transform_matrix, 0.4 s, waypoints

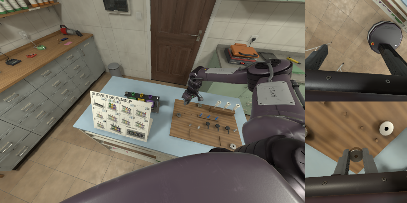R 511 -427 104, 0 0 -100, -20 98 0, 24. L 326 483 457, 0 0 -100, 0 -100 0, 110. Base. Head -17 52. Camera 127 -23 749, 59 -18 -79, -30 -95 0
right matrix: -0.979 -0.203 -0.003 0.511 -0.203 0.979 -0.004 -0.427 0.004 -0.003 -1.000 0.104; gripper: 0.024
left matrix: 1.000 -0.001 -0.002 0.326 -0.001 -1.000 -0.001 0.483 -0.002 0.001 -1.000 0.457; gripper: 0.110
base: 0.000 0.000 0.000
head: -0.304 0.906

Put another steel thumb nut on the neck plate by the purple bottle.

right matrix: -0.651 -0.759 0.001 0.554 -0.759 0.651 0.003 -0.343 -0.003 0.001 -1.000 0.136; gripper: 0.000
left matrix: 1.000 0.000 -0.001 0.326 0.000 -1.000 -0.001 0.484 -0.001 0.001 -1.000 0.457
head: -0.301 0.906
